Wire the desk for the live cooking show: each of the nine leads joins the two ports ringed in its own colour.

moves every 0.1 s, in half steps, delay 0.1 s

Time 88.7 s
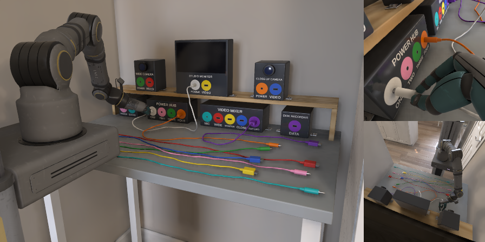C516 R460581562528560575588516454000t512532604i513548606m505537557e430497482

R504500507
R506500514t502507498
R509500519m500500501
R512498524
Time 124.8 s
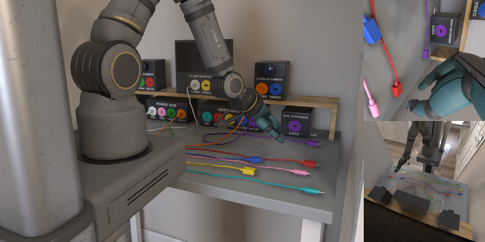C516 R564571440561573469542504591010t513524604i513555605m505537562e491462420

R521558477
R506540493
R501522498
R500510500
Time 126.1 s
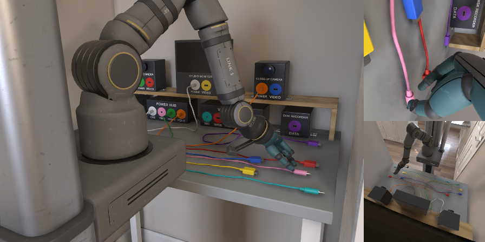C516 R569587434559573465547504588010t513524604i513555605m505537562e505477428

hold
hold
hold
hold
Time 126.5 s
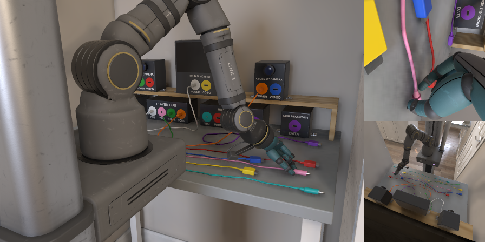C516 R569589434559573465547504588010t513524604i513555605m505537562e505478429

Rt500505500i500496500
hold
hold
Rt500504500i501496500
Rt500504500
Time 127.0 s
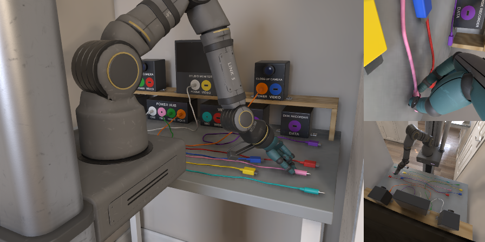C516 R569589434559573465547504588004t513528604i513551605m505537562e505478429

Rt499504500i500496500
Rt499500500i500496500
Rt500501500i500499500
Rt501506498i501496498m500499499
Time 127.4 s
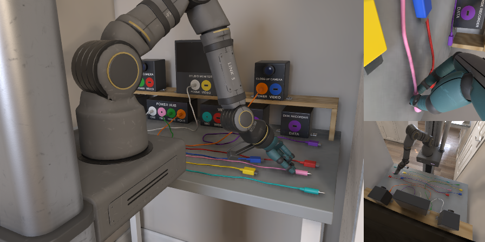C516 R569589434559573465547504588000t512530605i513548606m505537562e505478429

Rt501506498i500497498m500500497
R502498501
R500494500m500500497
R500486500t500504499i500496499
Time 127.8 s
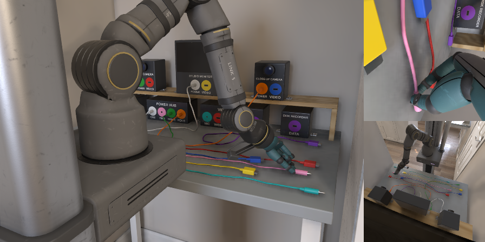C516 R569589434559573465547504588000t513532604i513548605m505537559e505478429

R500476500
R500470500
R500470500
R500478500
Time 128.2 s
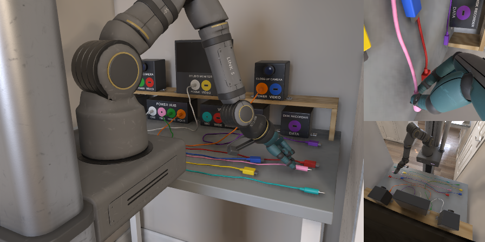C516 R569584434559573466547504588000t513532604i513548605m505537558e503474427

R502484501
Rt501505499i501495499m500500498
hold
hold
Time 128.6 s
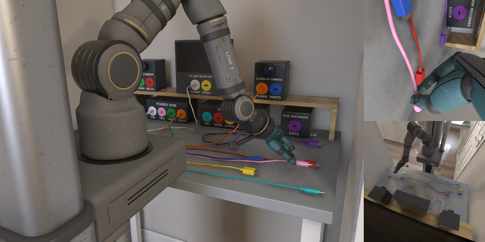C516 R569583434559573466547504588000t513532604i513548605m505537557e502473426

hold
R476480520493486504500
R451460542485474508500
R429446559480464511500
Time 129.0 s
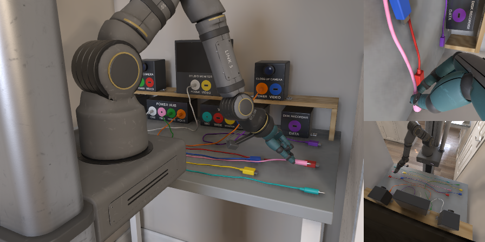C516 R566580437560573467541508591000t513532605i514548605m505537556e499470425

R424442564478460512500
R421444565478458511500
R419446566480458511500t500506498
R414454567483460510500i501494498m500500499
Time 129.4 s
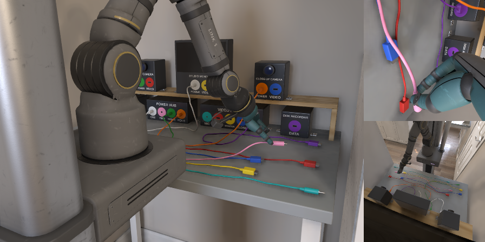C516 R553570448562573472518521596000t513532605i514548605m505537556e487460420

R410462570487460509500t501507498i501493498
R403472572490462506500
R396480574493462502500m500500499
R391488577498462501500
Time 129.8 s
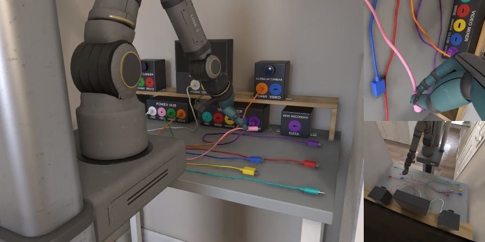C516 R537565460565573481496528596000t513532605i514547606m506537555e477456416

R388492579499462502500
R386496578499464502500
R386496578502464501500
R385496578502464501500
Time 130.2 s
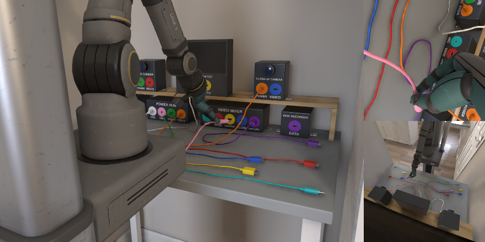C516 R521564472567574494478529593000t513532605i514547605m506537555e472455416

R386496578502462501500
R384496579500462500500
R384496579500462500500
R386496578502464501500
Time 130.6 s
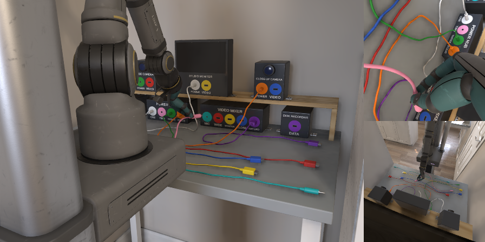C516 R501564485567573509458528586000t513532605i514547605m506537555e467455418

R386496578502464501500
R386496578502464501500
R388498579502462501500
R398500581501464502500
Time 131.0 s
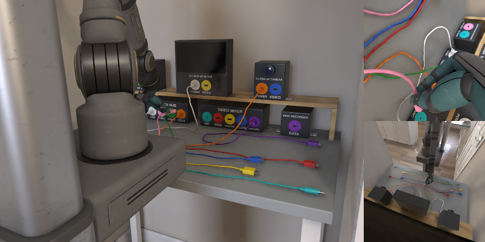C516 R479563500564573525439528574000t513532605i514547605m506537555e460458423

R409506587505466505500
R430514594509468507500
R449522600510470509500e558546566
R473532609513474512500
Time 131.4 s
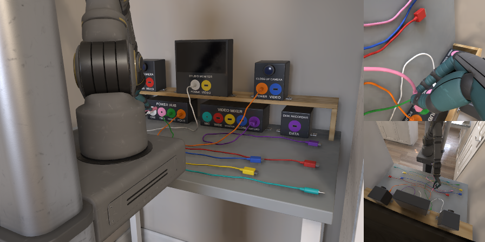C516 R466565516556574538426524562000t513532605i514547605m506537555e463464432

R492540616516476517500
R508546621519478520500
R517548623521478521500
R526548622521482521500
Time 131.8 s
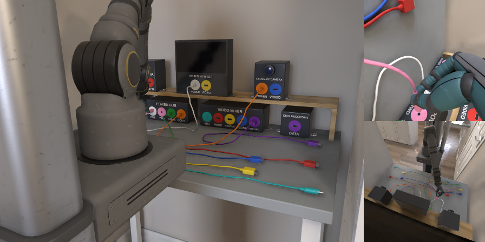C516 R464573536543574551416512553000t513532605i514547605m506537555e480479445

R531544613520486518500
R534536586513492512500
R532524557509496507500
R522514531
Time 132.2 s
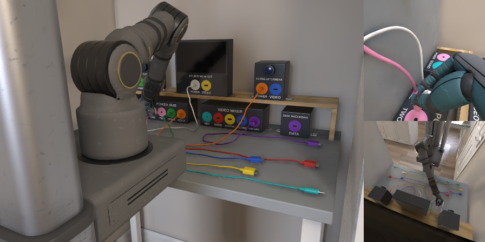C516 R467579551534573559412501548000t513532605i514547605m506537555e491496450

R512508516
Rt501505498i500496498
Rt501504499m500500501
Ri500496499
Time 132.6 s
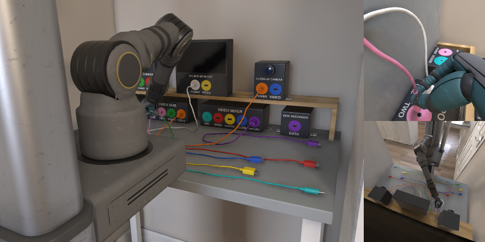C516 R469580555533573560412500548000t513532605i513548605m506537555e494503451

Rm500500502
hold
hold
R503496505
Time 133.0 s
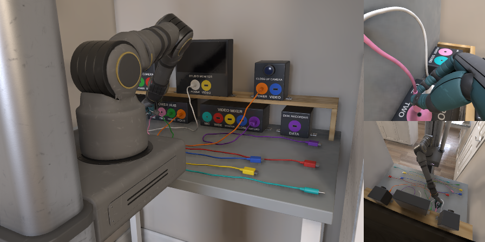C516 R469580555533573560412500548000t513532605i513548606m506537557e494503451

R506496508
R507496510
R507498510
R509496513
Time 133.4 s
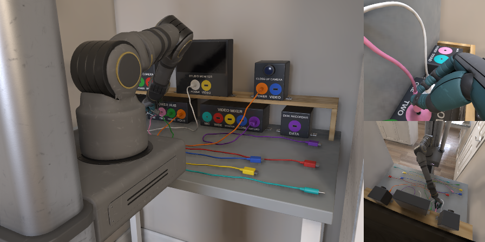C516 R470580556533573560412500548000t513532605i513548606m506537557e494504451

R509498513
R510498509
R509498507500500500500
Rt499506498i501495498
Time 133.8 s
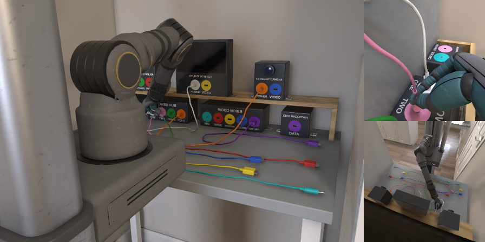C516 R470580557533573560412500547000t514532605i513547606m506537557e494506452

Rt499507498i501494498m500500499
hold
Ri501494498m500500498
R507498506m500500499
R511498513m500500501
R514498518
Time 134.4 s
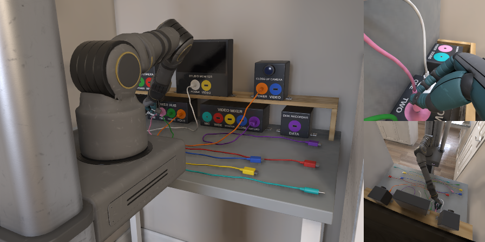C516 R471580557532573560412500547000t514532605i514547605m506537555e494506452

R518498524
R521498522
Rt497507497
R512498510t497508497
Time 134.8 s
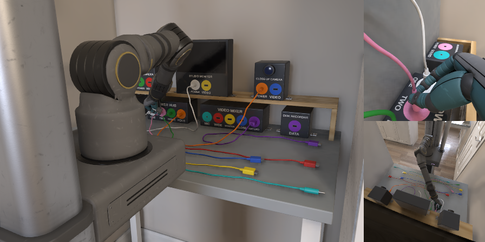C516 R471579559532573560412500547000t516532605i514546605m506537557e493509452

R507500504
R504500499
R501500496
R501500496
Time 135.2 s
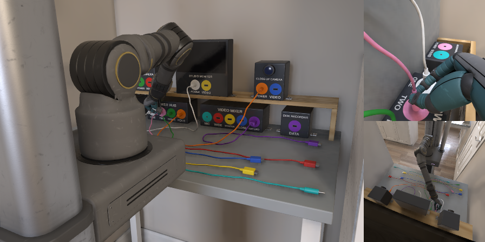C516 R471580559532573560412500547000t515532605i514547605m506537557e494508452

R501500496t499507498
Rt500507498
hold
Rt501507498
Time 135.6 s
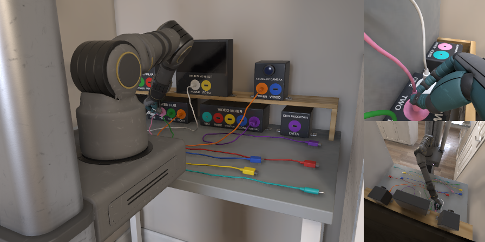C516 R471580559533573560412500548000t514532605i514547605m506537557e494507452

hold
Rt501505498i501495498
R501498498t500502499i500498499
R499496496t500499500i500501500
R498496493t500499500i500501500
R496490491t500498500i500502500
R489468478t500497500i500503500
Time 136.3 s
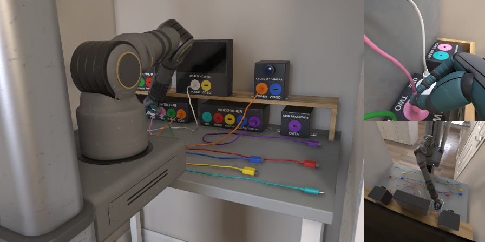C516 R471579558533573560412500547000t514531605i514548605m506537557e494506452

R483442464499502502500t499494500i499506500m500500501
R484418454499508502500t499494500m500500502
R491404450498518499500i499504500m500501503
R504394449498530499500m500500502
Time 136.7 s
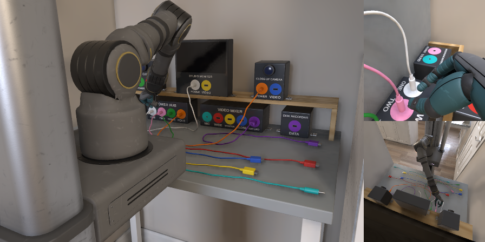C516 R468570552534573560413500549008t513525605i513554605m506537558e493496449

R517386453498542499500m500500502
R532388453498546499500t500499500
R541396449500548500500m500500502
R556414441500546500500
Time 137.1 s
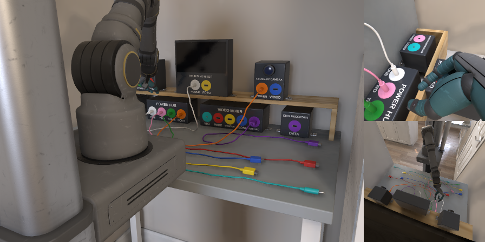C516 R471553544546573550426501567010t513524604i513555605m506537560e478474441

R567436434500544500500
R581462425500540500500m500499501
R594482418498536499500
R602498412498534499500
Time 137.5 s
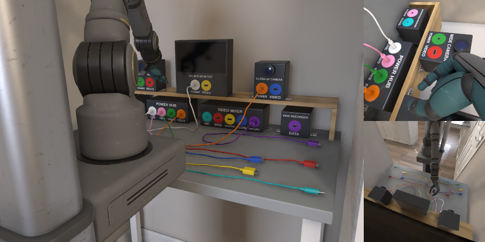C516 R485543530558573536446501584010t513524604i513555605m506536562e465461429

R606506411498534499500
R607510410498534499500
R607510410498534499500
R607510408498534499500
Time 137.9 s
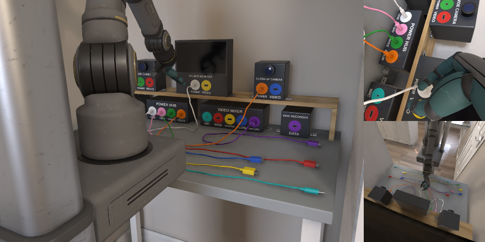C516 R500544517563574525461501592010t513524604i513555605m506536562e465458424

R609508410498534499500
R609510410498534499500
R609510410498534499500
R607510408498532499500
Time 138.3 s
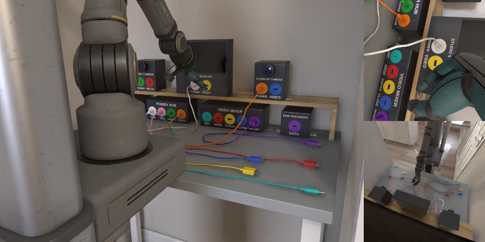C516 R518545502567574512480502598010t513524604i513555605m506536562e467456420

R607510408498532499500
R607510410500532500500e530496488
R607512410500534500500e531500494
R606516411498534499500e533504501
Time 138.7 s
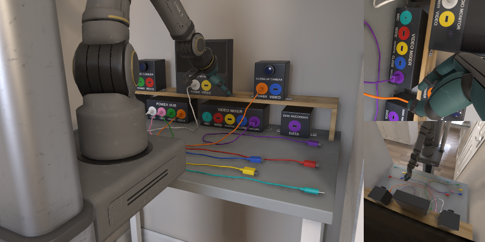C516 R538547484568574498501502600010t513524604i513555605m506536562e472455417

R604524413498534499500e534510512
R601534416498532499500e537516523
R596546417498532499500e543522531
R591558420498530499500
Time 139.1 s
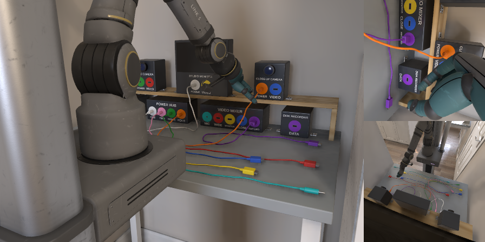C516 R553551471566574486517503598010t513524604i513555605m506536562e476457418

R589570421498530499500
R586578423500530500500
R583582426500530500500
R575586432501528498500
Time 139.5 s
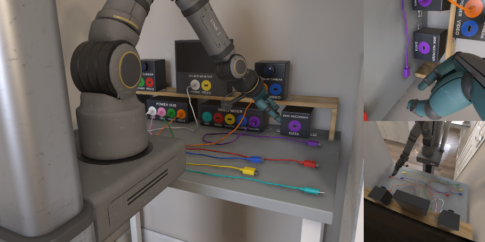C516 R570565456562574473536504593010t513524604i513555605m506536562e489465427

R564586443499524498500
R542578462498516499500
R522562481500508500500
R506542493
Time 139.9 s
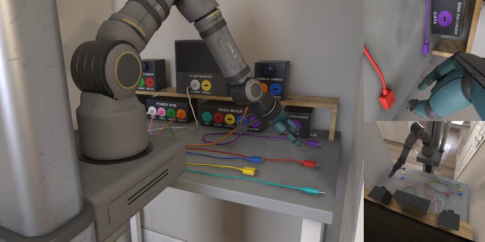C516 R578577449559573466546504589010t513524604i513555605m506536562e496473432

R501524498
hold
hold
hold
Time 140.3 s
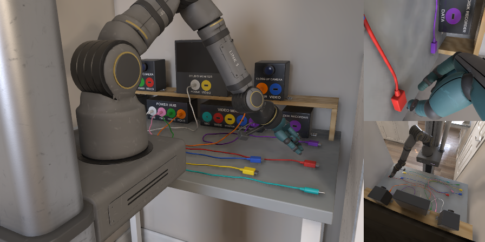C516 R578581448559573466547504588010t513524604i513555605m506536562e499477434

R505518497
R507536496
R510544494
R507538496
R505526497
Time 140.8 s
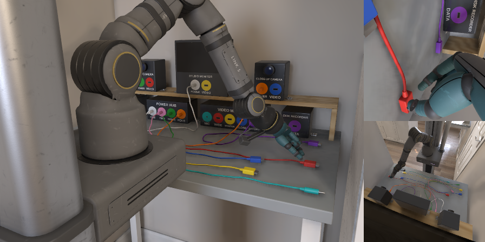C516 R579586448559573466547504588010t513524604i513555605m506536562e502482436

R502516499
hold
hold
hold
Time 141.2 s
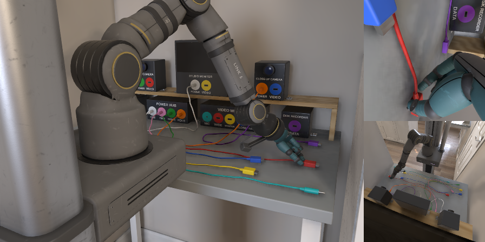C516 R580589447559573466547504588010t513524604i513555605m506536562e503484436

hold
Rt500505500i501495500
hold
Rt500505500i501495500
Rt500505500i500495500
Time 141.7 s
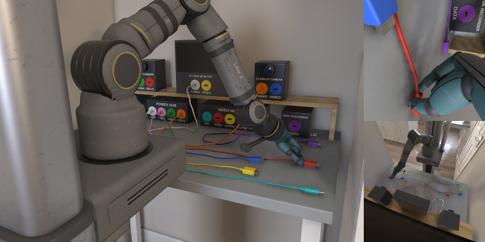C516 R580589447559573466547504588004t513527605i513551605m506536562e503484436

Rt500504500i500495500
Rt499505500i500495500
Rt500502499i501497499
Rt500506497i501493497m500500499
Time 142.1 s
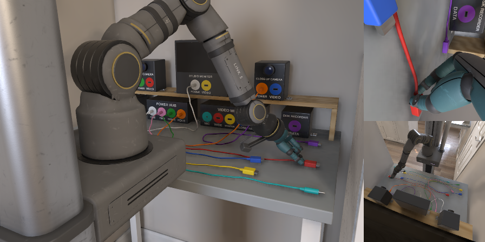C516 R580589447559573466547504588000t513530605i513548606m506536562e503484436

Rt501508497i502491496m500500497
hold
R500498500m500500497
R500494500m500500497
